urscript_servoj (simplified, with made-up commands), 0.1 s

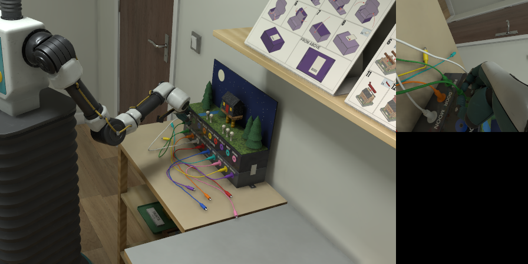R joints 21 15 87 38 -64 -80, 593 -285 104, 53 -25 -81, 42 91 0, 1, tips 17 34 107, 19 57 108, 6 44 66, -10 42 58, -21 41 53. Torso joints 424. Base. Camera -914 -1390 1067, 72 50 -47, 60 -79 8
servoj([0.3695, 0.2588, 1.5258, 0.6596, -1.1250, -1.3889])
rq_move(251)
set_thumb([0.017, 0.034, 0.107])
set_index([0.019, 0.057, 0.108])
set_middle([0.006, 0.044, 0.066])
set_ring([-0.010, 0.042, 0.058])
set_little([-0.021, 0.041, 0.053])
set_torso([0.424])
set_base([0.000, 0.000, 0.0000])

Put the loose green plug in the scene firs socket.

servoj([0.3855, 0.2573, 1.5105, 0.6626, -1.1377, -1.3849])
rq_move(255)
set_thumb([0.018, 0.041, 0.103])
set_index([0.020, 0.051, 0.104])
set_middle([0.006, 0.043, 0.067])
set_ring([-0.010, 0.042, 0.059])
set_base([0.000, 0.000, -0.0001])
